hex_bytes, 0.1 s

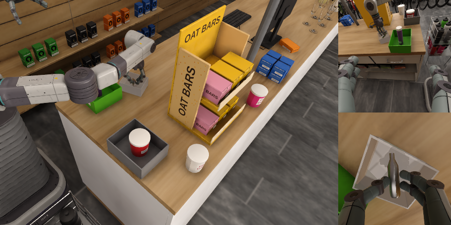R -87 893 979, 0 100 -4, 98 1 19, 16, tips 0 -17 145, 12 17 146, -12 17 146. L -578 652 1129, 74 55 -38, -58 23 -79, 126, tips 0 75 145, 12 -74 147, -12 -74 147. Camera 948, 8 75 65, 99 -10 0

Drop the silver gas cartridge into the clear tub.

8008017FB800800800DAC80080080080080080080080D800800800800800800800000800800800800800800800800800
